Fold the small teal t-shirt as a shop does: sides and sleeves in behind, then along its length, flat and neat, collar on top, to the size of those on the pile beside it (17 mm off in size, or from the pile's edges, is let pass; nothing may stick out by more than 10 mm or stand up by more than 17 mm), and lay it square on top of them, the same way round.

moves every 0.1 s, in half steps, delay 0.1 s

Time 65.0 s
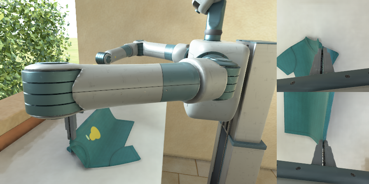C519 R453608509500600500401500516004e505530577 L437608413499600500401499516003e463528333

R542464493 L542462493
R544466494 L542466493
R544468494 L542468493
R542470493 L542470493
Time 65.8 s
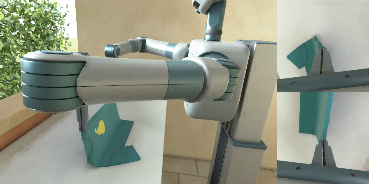C519 R466597507500600500401500516004e510525580 L450597411499600500401499516003e466523328

R531484496 L530484495
L522488498
R513494498
hold
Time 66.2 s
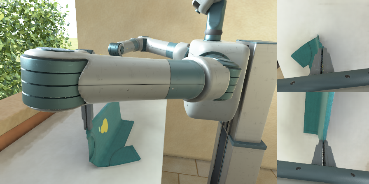C519 R471595506500600500401500516004e511523581 L455595410500600500401499516003e467522326

L503498499
hold
hold
hold
hold
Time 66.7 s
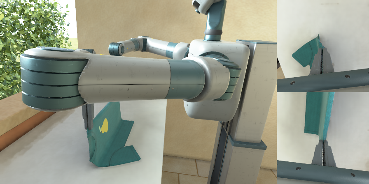C519 R471595506500600500401500516004e511523581 L455594410500600500401500516003e467522326

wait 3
R497500501e497492496 L497502501498500499500
R490502502e496494495 L493504501499502497500
R485504503501500498500e492498494 L487508502498502495500
R481508501500500496500 L483510502
R480510503500500496500 L480510503498500495500
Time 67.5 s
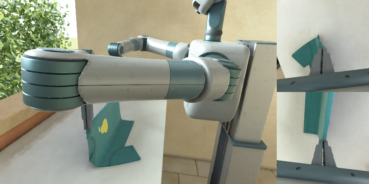C519 R470595506501600500401501516004e511522581 L454595411501600500401501517003e467522327

R478512502498500495500 L478512502498500495500
R478514504498500495500 L476514503498500495500
R476514503499500493500 L476514503499500493500
R473516504499500493500 L473516504499500493500e489510517
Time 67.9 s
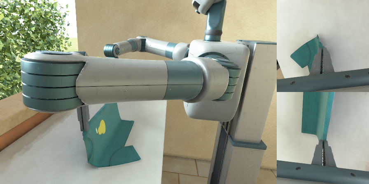C519 R466597507504600499401504516004e509524580 L450597411505600499401505517003e465524329

R472516506499500493500 L473516504499500493500e488506523
R470518505499500493500 L471520503499500493500
R472522506500500491500 L471522503497500492500
R470522505498500490500 L470520505498500490500
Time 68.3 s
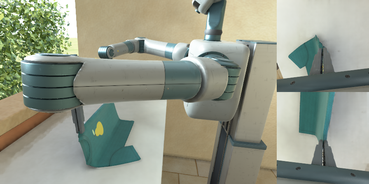C519 R461600508509600498402509516004e506526577 L445600412509600498402509517003e464525332

R470522505498500490500 L470522505498500490500
R470524505498500490500 L470524505498500490500
R470526505499500488500 L470524505498500490500
R470526505499500488500 L470526505499500488500
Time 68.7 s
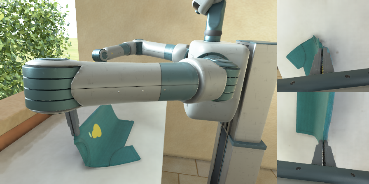C519 R456604509514599497402515516004e503529574 L440604413515599497403515516003e462528336

R469526504499500488500 L469528504498500487500
R469526504498500487500 L469528504498500487500
R470528505498500487500 L470528505498500487500
R470528505498500487500 L469528504497500489500
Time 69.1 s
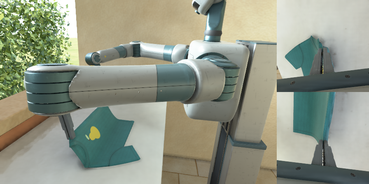C519 R451609509522598496404522516004e498532570 L435609414522597496404523516003e459531341

R472526506499500488500 L470526505498500490500
R480520503 L480518503499500493500
hold
hold
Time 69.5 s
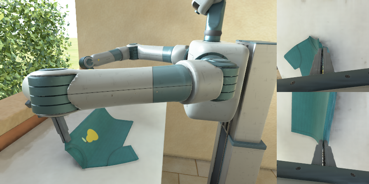C519 R446613510529596495406529516004e494536565 L430614415529596495406529516003e457535347

hold
hold
hold
hold
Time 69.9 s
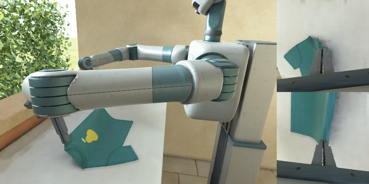C519 R446614510529596495406529516004e494536564 L430614415529596495406529516003e457536348

hold
R502498501 L501498498
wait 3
R502498501 L501498498498500499500
R500500500499500497500 L500500500
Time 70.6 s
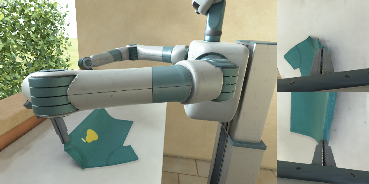C519 R445614510529596495406529516004e494536564 L429614415529596495406529516003e457536348

R492508503498500495500 L493508501498500495500
R483518502498500490500 L483518502498500490500
R475524505499500488500 L476526503498500487500
R471528503499500488500 L473528504498500487500
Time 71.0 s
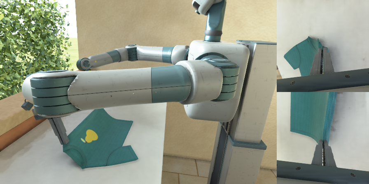C519 R444616511532595494407532516004e493537563 L428616415532594494407533516003e456537350

R473528504499500488500 L473528504498500487500
R473528504499500488500 L473526504498500490500
R475528505499500488500 L475528505498500490500e491522561
R475526505498500490500 L476528503498500490500
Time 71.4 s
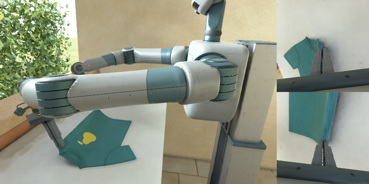C519 R439621512539592493409539515004e488541556 L423620416539592493409540515003e454541358

R476526503498498490500 L476526503498500490500
R478526504499498493500 L476526503497500492500
R478524504499500493500 L478524504497500492500
R479522505499500493500 L478522502
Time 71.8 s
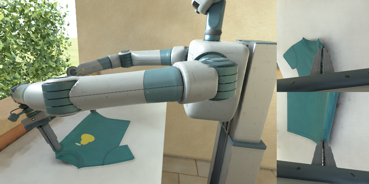C519 R434625512544589492412545514004e484545547 L418625416545589493412545515003e453545367

R480522503499500493500 L480520503498502495500
R483522502501500494500 L483520502498502495500
R485518503501500494500 L486520502498500495500
R486516502 L486518502498500495500
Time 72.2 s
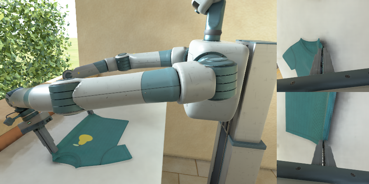C519 R431629513548587492414549514004e480549538 L415629417548587492414549515003e453548377

R488516501500498496500 L488516501498500495500
R493514501 L491514500
R496508503
R500502500501500498500
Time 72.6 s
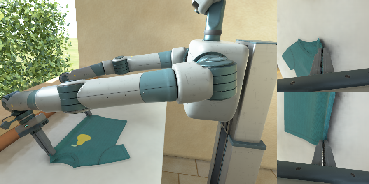C519 R428632513550586492415551514004e477552529 L412632417551586492415551514003e454552388

hold
L507498499
hold
hold
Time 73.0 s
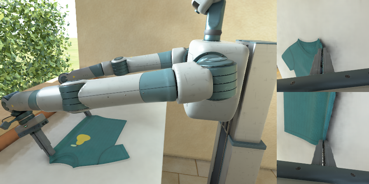C519 R427632513551586492415551514004e477553524 L411632417550586491415551514003e454553391

R506496501499500502523 L505496498500500500522
R506494501 L505494498
R504492502 L503492499
R502492501501500503500 L502492501501500503500
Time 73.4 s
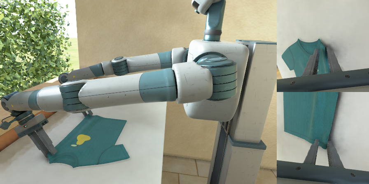C519 R427632514550586491415551514027e477553525 L411632417551586491415551514025e454553391

R497492501500500504500 L497492501500500504500
R493490501501500507500 L494492499501500507500
R486488502502500510500 L488488501501500512500
R482486504503500515500 L483486502503500515500
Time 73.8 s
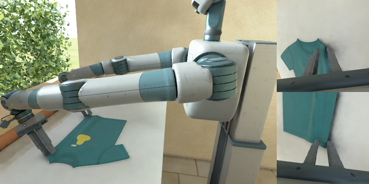C519 R426631514548587492414549514027e477552526 L410631418549587492414549514025e454553392

R478484504504500518500 L478482502504500518500
R478478504502500522500 L477478501505500521500
R478472502503500524500 L478472502504500522500
R481464501504500527500 L481464501504500527500
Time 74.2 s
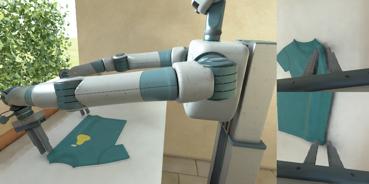C519 R421629515539592494409540515027e478549531 L406629418540592493410540515025e453549385

R488458501504500527500 L488458501505500530500e497452424
R496456500503500529500 L497456501506500528500
R501464498 L502464501505500521500
hold
